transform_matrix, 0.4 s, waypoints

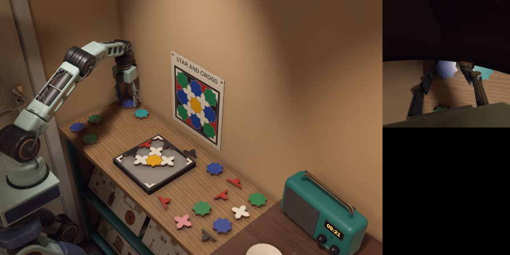R 635 257 33, 0 0 -100, 35 -94 0, 78. Base. Camera -299 -1237 1241, 52 58 -62, 75 -67 0
matrix: 0.936 0.352 0.004 0.635 0.352 -0.936 0.004 0.257 0.005 -0.002 -1.000 0.033; gripper: 0.078
base: 0.000 0.000 0.000

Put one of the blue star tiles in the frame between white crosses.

matrix: 0.936 0.352 0.005 0.635 0.352 -0.936 0.004 0.257 0.007 -0.002 -1.000 0.032; gripper: 0.056
